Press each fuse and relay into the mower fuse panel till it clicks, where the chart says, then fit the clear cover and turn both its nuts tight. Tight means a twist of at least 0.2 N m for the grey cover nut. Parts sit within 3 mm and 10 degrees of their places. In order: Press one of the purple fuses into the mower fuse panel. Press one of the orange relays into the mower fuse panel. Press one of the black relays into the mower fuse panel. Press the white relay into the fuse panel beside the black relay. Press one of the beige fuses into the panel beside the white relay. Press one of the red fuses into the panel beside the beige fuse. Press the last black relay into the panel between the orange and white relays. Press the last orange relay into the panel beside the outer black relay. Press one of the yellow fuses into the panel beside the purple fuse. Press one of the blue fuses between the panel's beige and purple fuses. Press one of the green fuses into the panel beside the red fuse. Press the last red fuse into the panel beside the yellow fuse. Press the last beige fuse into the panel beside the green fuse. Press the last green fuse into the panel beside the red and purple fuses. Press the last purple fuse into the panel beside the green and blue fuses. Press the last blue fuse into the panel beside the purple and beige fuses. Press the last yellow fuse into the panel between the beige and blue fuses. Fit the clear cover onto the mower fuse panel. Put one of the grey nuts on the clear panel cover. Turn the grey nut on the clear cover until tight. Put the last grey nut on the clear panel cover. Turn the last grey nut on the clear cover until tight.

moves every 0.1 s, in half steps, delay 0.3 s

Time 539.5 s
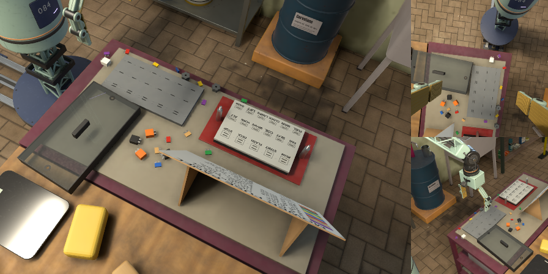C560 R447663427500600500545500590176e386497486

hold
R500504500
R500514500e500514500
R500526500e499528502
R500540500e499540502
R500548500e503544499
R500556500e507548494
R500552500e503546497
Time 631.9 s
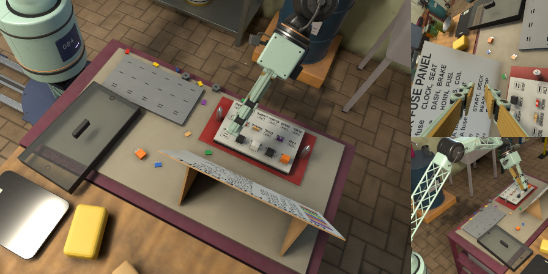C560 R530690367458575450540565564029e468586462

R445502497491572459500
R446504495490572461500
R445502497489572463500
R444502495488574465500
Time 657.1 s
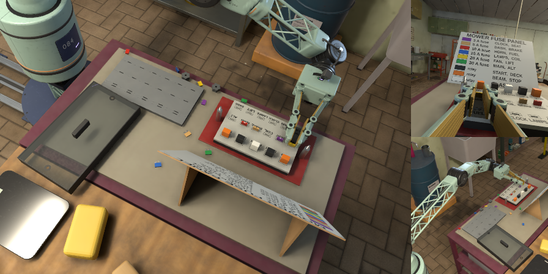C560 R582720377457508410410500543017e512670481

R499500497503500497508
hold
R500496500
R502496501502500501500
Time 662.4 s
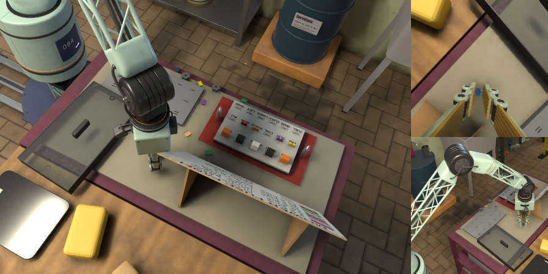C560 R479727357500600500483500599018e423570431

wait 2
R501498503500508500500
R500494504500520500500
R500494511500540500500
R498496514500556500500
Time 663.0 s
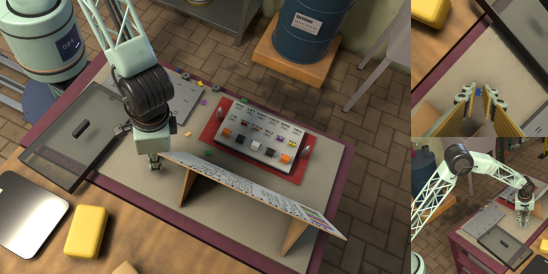C560 R479727357500600500485500599018e423570432

R498498516500566500500
R498498516500568500500
R500500515502568501500
R500504515502564501500
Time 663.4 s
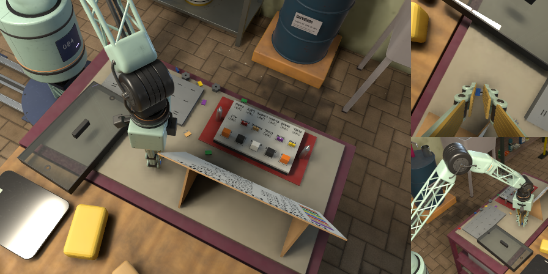C560 R479726360500600499521501598018e423568434

R500506511500548500500
R500506506500528500500
R499504502500512500500
R500502500500502500510
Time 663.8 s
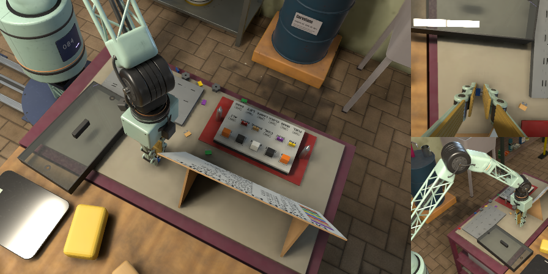C560 R479727363500600500561500580018e423567435

R500500500500500500508
hold
hold
R500500500
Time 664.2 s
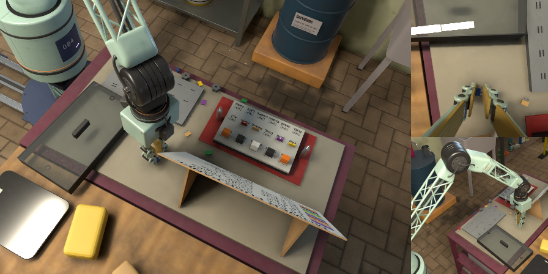C560 R479727363500600499565500576026e423567435

R500492500
R500480500
R500464500500494500500
R500454500500488500500
R499458497500472500500
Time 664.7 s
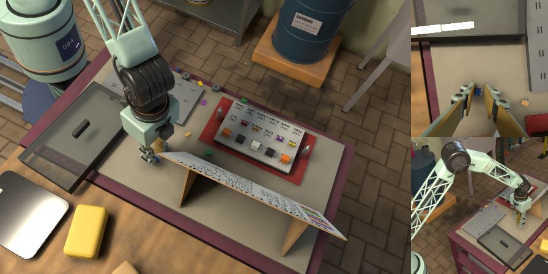C560 R479726363500600500565500576026e423567436

R499468497500456500500
R499488493502440501500
R499496493502428501500
R497504490500422500500
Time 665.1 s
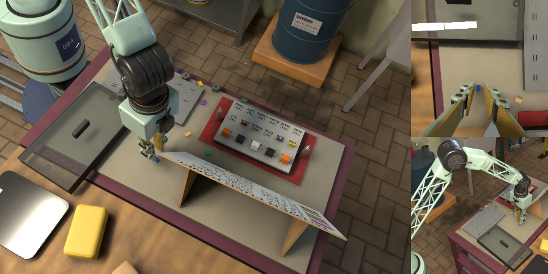C560 R479717363500600499553501585026e420563438

R499506493500422500500
R497506492500422500500
R497506492500420500500
R497504492498420499500
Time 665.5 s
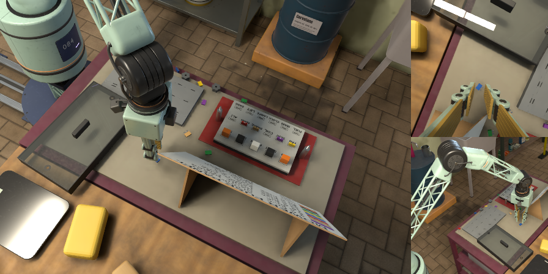C560 R479717361500600500505500600026e420564437

R499506493498424499500
R499510493500434500500
R498512495500448500500
R499512497500466500500
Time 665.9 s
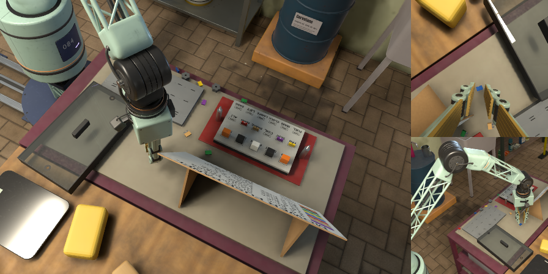C560 R478718359500600500450500587026e420565436

R500508500500482500500
hold
hold
R500500500
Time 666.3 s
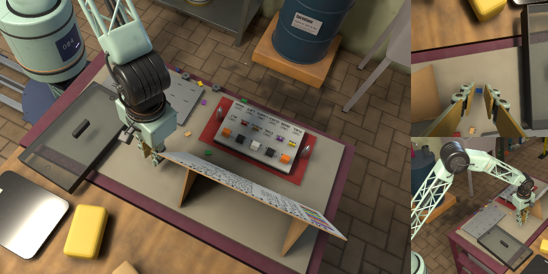C560 R478720359500600500425500566026e421566435

hold
hold
R500506500
R500514500500498500500
R500524500
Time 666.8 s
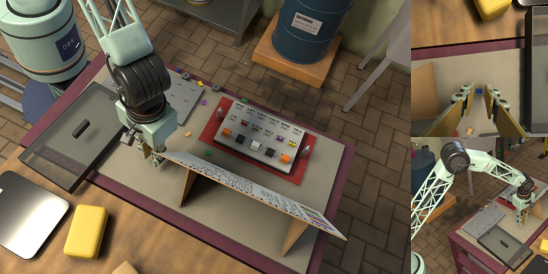C560 R478721359500600500424500565026e421566435

R498530499
R499526497
R501518498
R502506501
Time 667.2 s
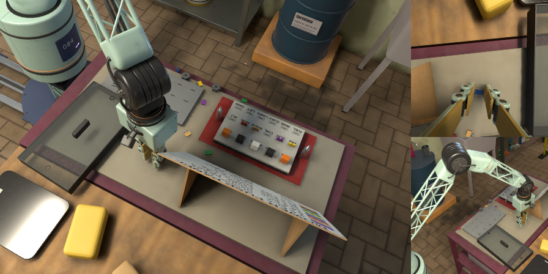C560 R478725359500600500423500564026e422568433

hold
hold
R500502500500500500490
R500502500500500500490
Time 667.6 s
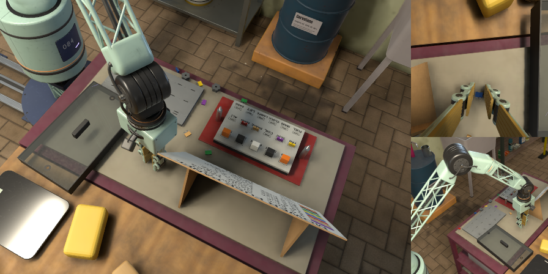C560 R478727358500600500423500564026e422569432

R500502500500500500490
R500502500500500500478
hold
hold
hold
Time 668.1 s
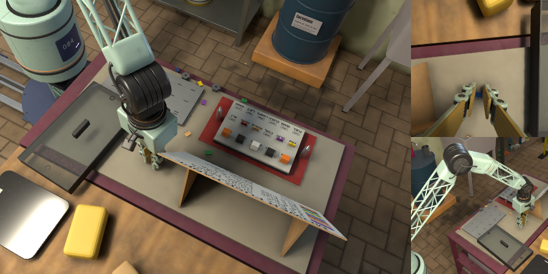C560 R478727358500600500423500564018e423569432

hold
R500488500
R500472500
R502446501
R504430506
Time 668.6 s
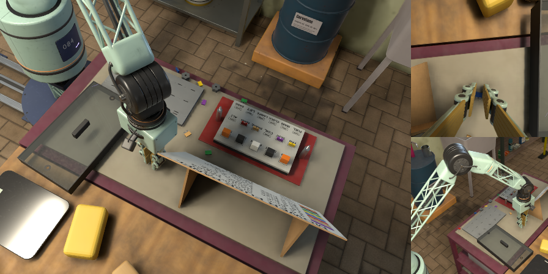C560 R478727358500600500423500564017e422569432

R513424520501496509500
R528430537499492519500
R549454559494488532500
R562474575491486539500
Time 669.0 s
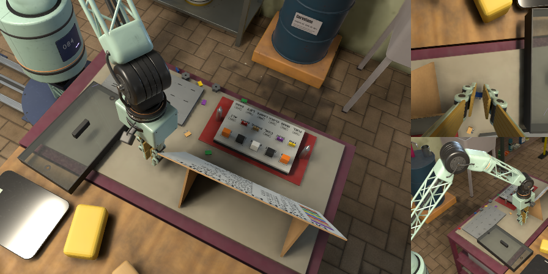C560 R478715359500600500423500564017e420563438

R571488581485486543500
R573492575480486544500
R577496570476486542500
R583496562471486540500
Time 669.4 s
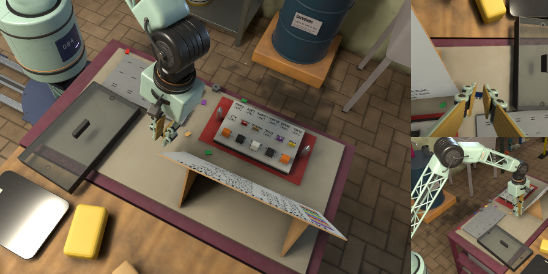C560 R488706371480598494419487558017e435565449

R590498556465486538500
R600496547459484537500
R614496538451482536500
R626496525442480532500
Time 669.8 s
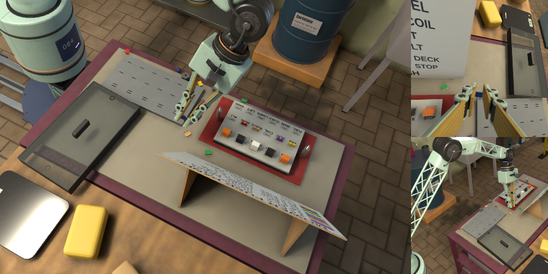C560 R504704385456586476420474554017e457575461

R632496510436478526500
R632496500434478519500
R632498489433476512500
R631500480432474507500
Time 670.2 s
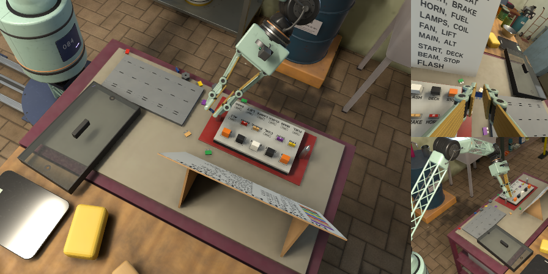C560 R527703391443561446420473554017e483596475

R617516478438472503500
R596534481448474500500
R564552487463480500500
R535564493480486501500
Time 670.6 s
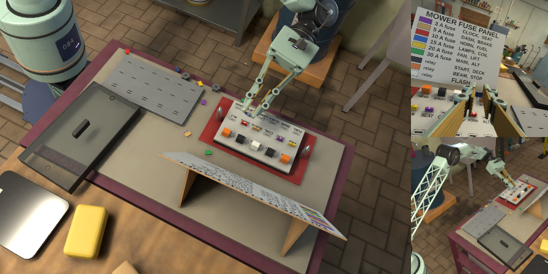C560 R554702388448529420415490552017e500623483

R512556496
R503540499
R500520500
hold
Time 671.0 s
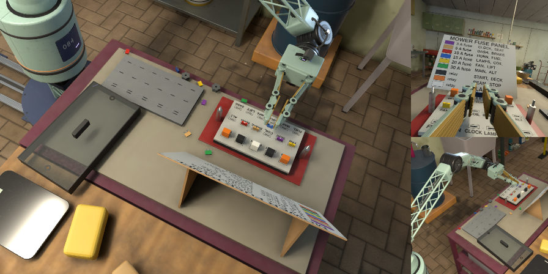C560 R565712386456510411410500544017e507639484

hold
hold
R498504499
R498508499
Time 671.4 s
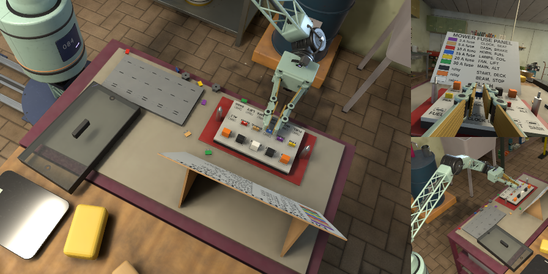C560 R565716385457510410410500543017e507640484

R498510499
R500510500
R500510500
R500512500
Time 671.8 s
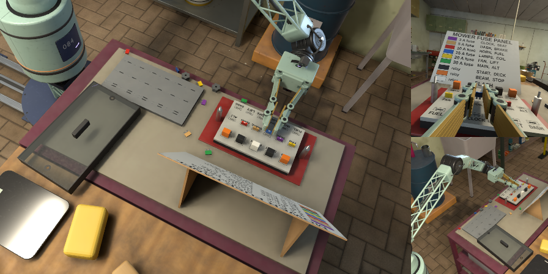C560 R565717385457510410410500543017e507640484

R500516500
R500522500
R500526500
R500528500503500499500
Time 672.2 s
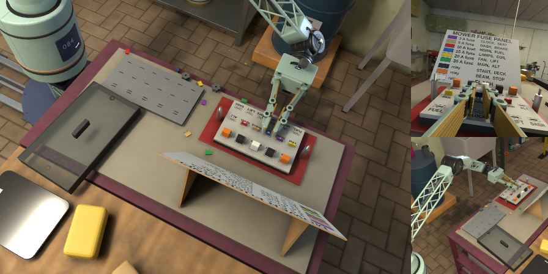C560 R565718385457510410410500543017e507642484

hold
hold
R499510497
R499502497505500498510
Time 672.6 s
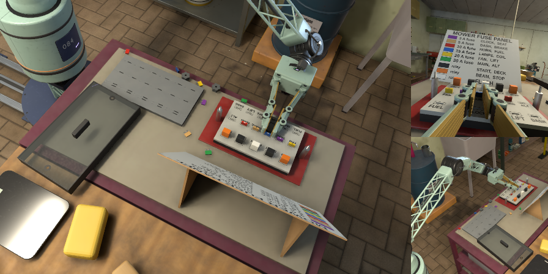C560 R565720385457508410410500543017e508644484

R501500498505500498508
hold
hold
R500498500
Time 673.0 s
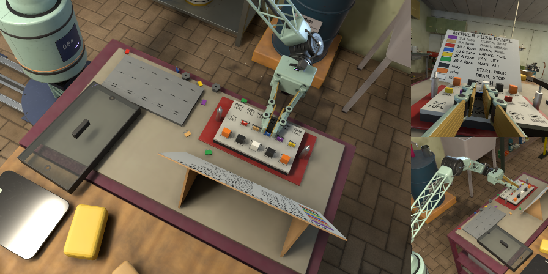C560 R565720385457509410410500543017e508643484

R500490500
R499478502
R499464502502502496500
R498456506503504488500
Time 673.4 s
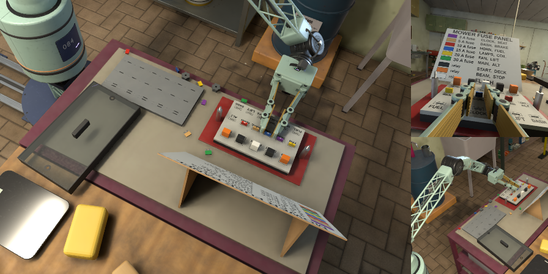C560 R565720385457510410410500543026e507642484

R494458510504510474500
R490468520506516459500
R488488525508524443500
R485498531508532432500
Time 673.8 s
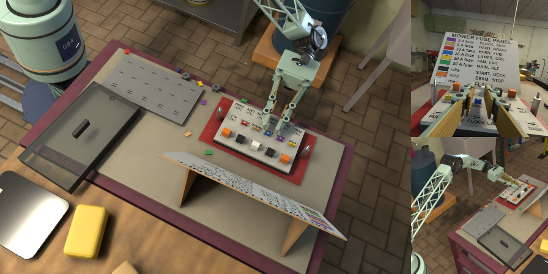C560 R564712386457514411411505544026e505634485

R483506532507538429500
R485506533508542432500
R485508533508548432500
R485506531507550434500
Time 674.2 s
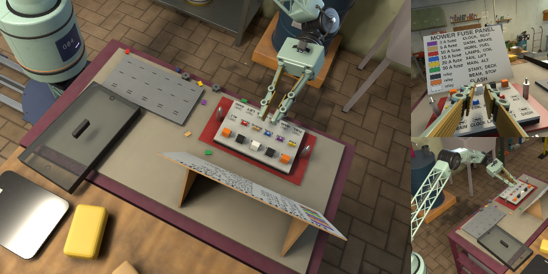C560 R562710391452536420428537559026e501623484

R484508530506554438500
R484506530505556439500
R485506531504560441500
R486506529505562444500
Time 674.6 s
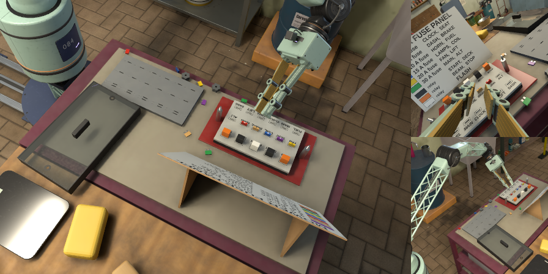C560 R559711398452560437474559576026e495613481

R486506529507564447500
R486506529508564449500
R486504529506566453500
R487506527507568455500
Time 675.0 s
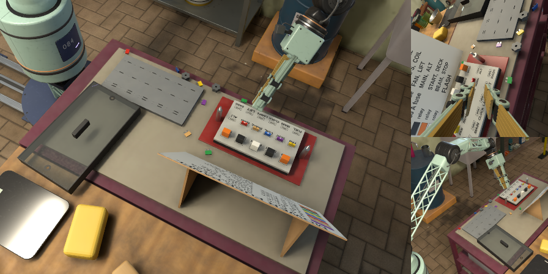C560 R556713404457577453524560576026e489604478

R487506527509570456500
R485506526510572459500
R484504528511572461500
R487504527512572464500
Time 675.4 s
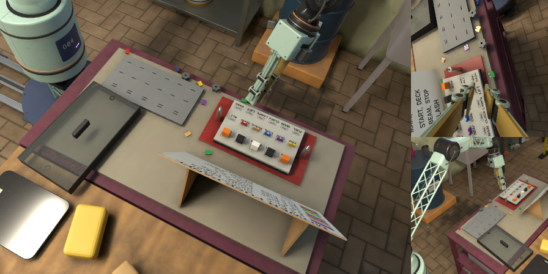C560 R553714411470592474578540549026e476590472

R488506525514572467500
R489512521514566471500
R489518517512552477500
R491522511509538484500
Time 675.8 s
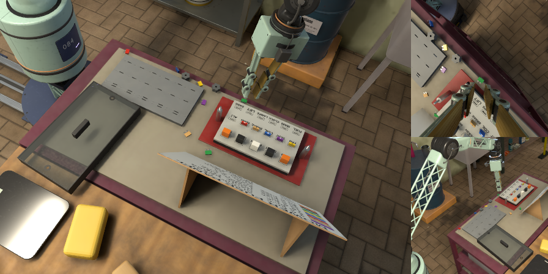C560 R551715416486599490599514504026e465579469

R494522509506520491500
R498520504503508497500
R500510500503502499500
hold
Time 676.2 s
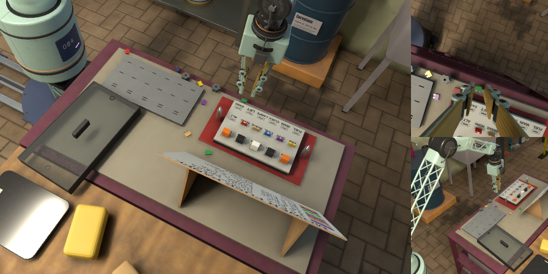C560 R549718420499600499596500471026e460574468

hold
hold
R499508502
R499516502
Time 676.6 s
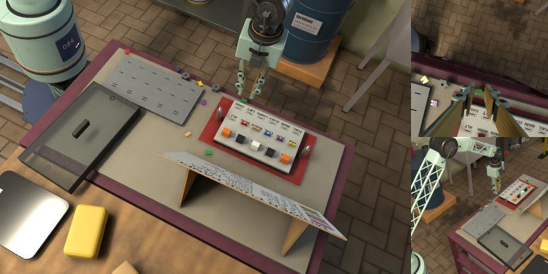C560 R549720420500600500595500469026e460575467

R499526502
R500528500
R500524500
R500516500
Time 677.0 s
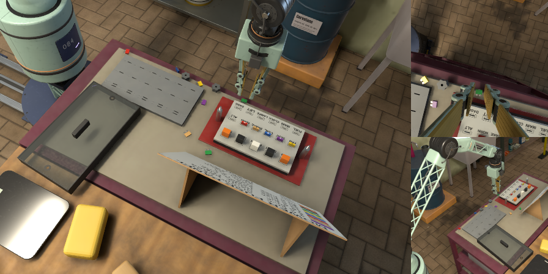C560 R549723420500600500595500469026e461576467

R500508500
hold
R500502500500500500474
hold
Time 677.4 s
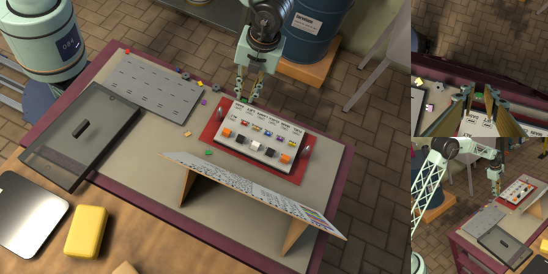C560 R549727420500600500595500469026e462577466

hold
hold
hold
hold
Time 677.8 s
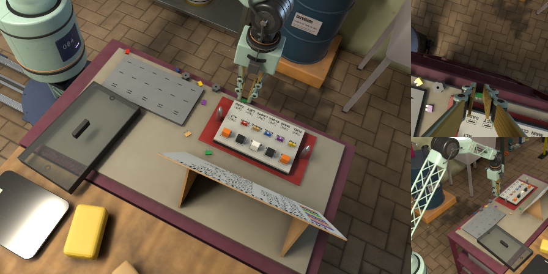C560 R549727420500600500595500469018e462577466

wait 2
R500490500
R500476500
R500454500500498500500
R501442498499494502500
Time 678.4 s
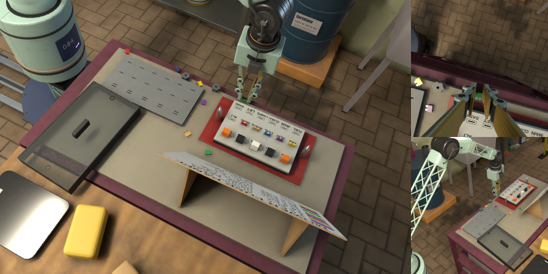C560 R549727420500600500595500469017e462577466

R497440497498482510500
R495450491495468517500
R494470487494452526500
R493488484492440531500
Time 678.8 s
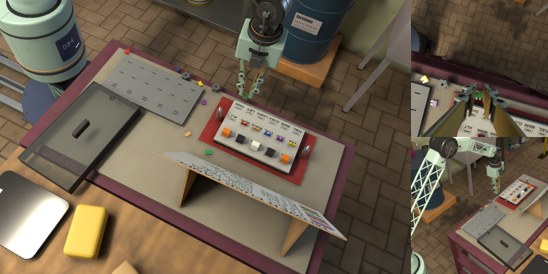C560 R549717420500600499596500472017e459574468

R492502484491432537500
R490502481492428542500
R490502481493428545500
R490502481495430545500
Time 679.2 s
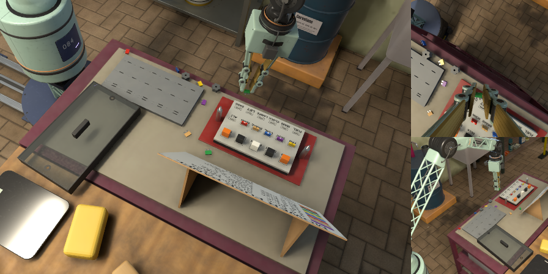C560 R547712417484598493598516507017e466579470

R490502481496430548500
R490502481498430549500
R492502482499432551500
R490502481500436554500
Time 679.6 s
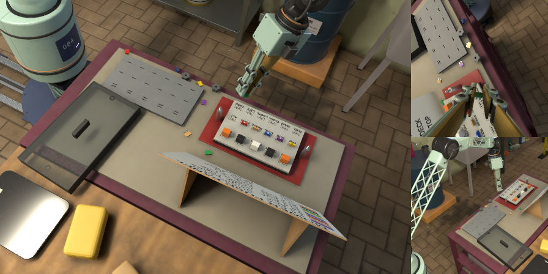C560 R545711413464591478575542551017e477590474

R491502479499436556500
R491502479500438558500
R492500482499440560500
R492502482501442561500
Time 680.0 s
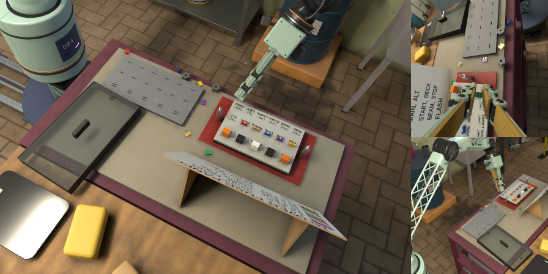C560 R543711409450576459526559577017e485599479

R490500481500444565500
R491500479499448566500
R493500480498450568500
R493500480498454568500
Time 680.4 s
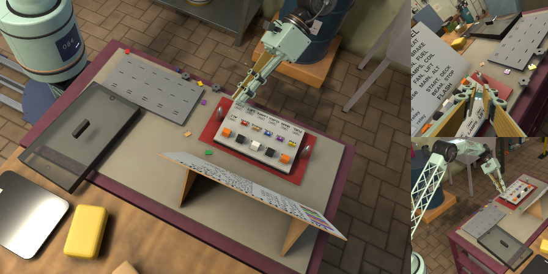C560 R541711405444555438469555577017e491605485

R492504482496458568500
R492508482495464565500
R495516485495472554500
R497520490496482537500
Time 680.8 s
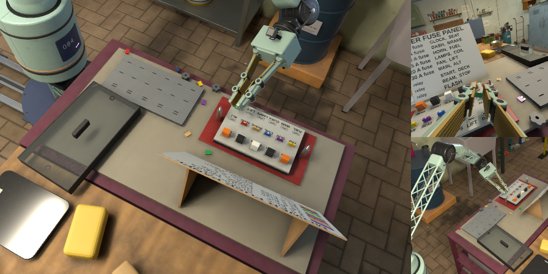C560 R540711401448530420425529559017e496611490

R498522495498490521500
R498518499
hold
R500504500
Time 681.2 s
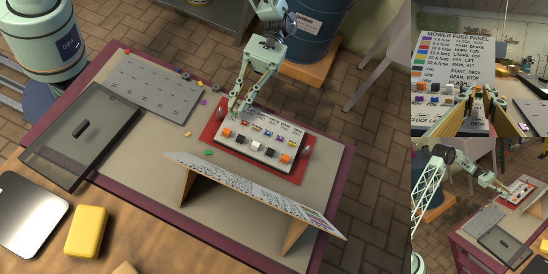C560 R539714398456511411410502544017e499617490

hold
hold
R500502500
R499506497
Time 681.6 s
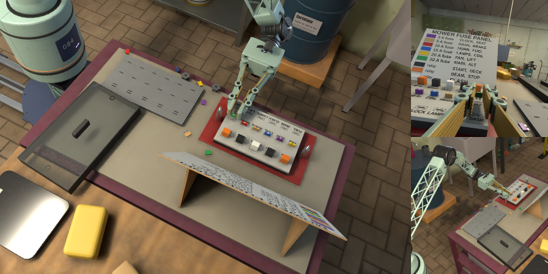C560 R538716398457511410410500543017e499617490

R499508497
R499510497
R500510500
R500510500
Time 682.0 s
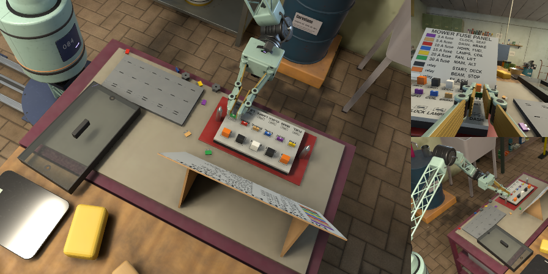C560 R538717398457511410410500543017e500618490

R500516500
R500522500
R500526500
R501528498
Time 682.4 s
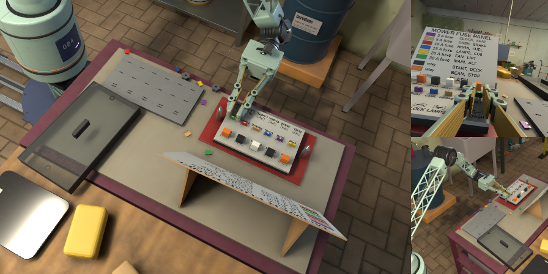C560 R538718398457510410410500543017e500620490

R499528497
hold
hold
R499510497
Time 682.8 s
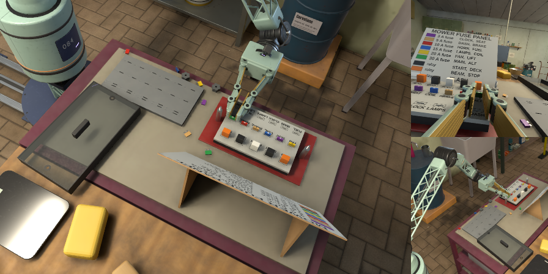C560 R538720398457509410410500543017e501622490

R499502497505500498510
R499500497504500500508
hold
hold
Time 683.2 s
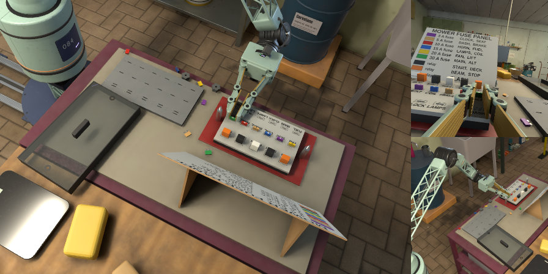C560 R538720398457509410410500543017e501621490

R499498502
R500488500
R500470500
R500446500501500498500
